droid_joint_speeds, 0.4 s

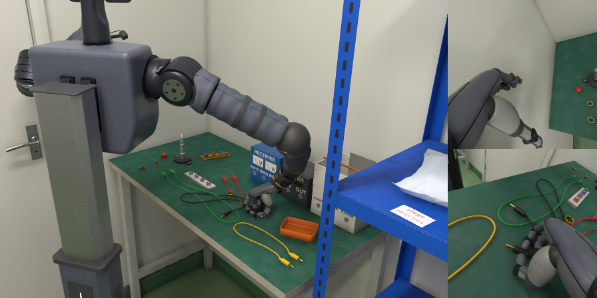R joints 13 65 -50 77 114 -64 -91, 305 -385 -4, -29 4 -96, 17 99 -1, 1, tips 19 35 106, 19 58 107, 6 45 62, -10 43 56, -22 41 51. L joints 60 45 -35 111 50 -100 40, 560 252 404, 0 0 -100, -100 0 0, 96, tips 15 12 123, 21 -106 124, 4 -106 125, -13 -107 122, -28 -104 102. Torso joints 873. Base. Camera -917 -641 785, 88 27 -39, 29 -96 0

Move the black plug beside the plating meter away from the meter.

[0.00, 0.00, 0.00, 0.00, 0.00, 0.00, 0.00, 0.96, -0.003, -0.022, 0.006, -0.005, 0.018, 0.008, 0.000, 0.000, 0.000, 0.000, 0.000, 0.000, 0.000, 0.000, 0.000, 0.00, 0.00, 0.00, 0.00, 0.00, 0.00, 0.00, 0.00, 0.000, 0.000, 0.000, 0.000, 0.000, 0.000, 0.000, 0.000, 0.000, 0.000, 0.000, 0.000, 0.000, 0.000, 0.000, 0.000, 0.000, 0.000, 0.000]
